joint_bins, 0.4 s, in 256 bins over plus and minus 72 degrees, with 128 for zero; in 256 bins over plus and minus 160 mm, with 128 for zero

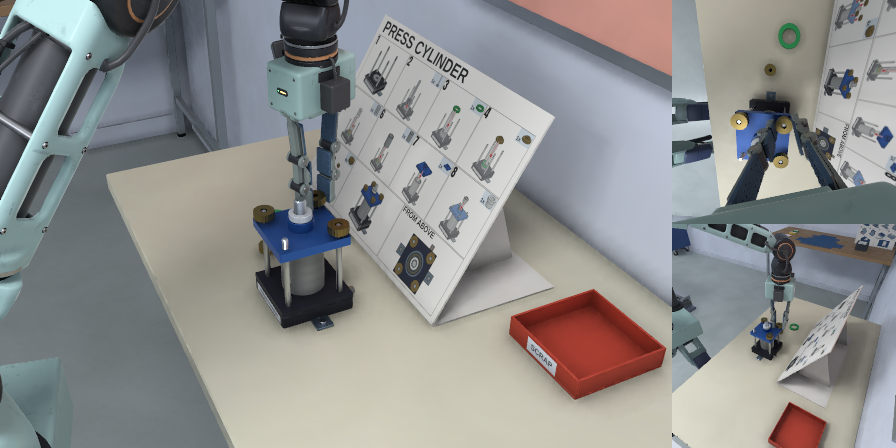R joints -14 30 38 88 -19 69 -66, 421 345 940, 0 0 -100, 84 54 0, 26. Torso joints 246. Base. Camera 256 -566 1474, 17 83 -54, 98 -21 -1

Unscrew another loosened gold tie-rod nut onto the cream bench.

140 134 147 128 116 132 46 0 128 128 128 128
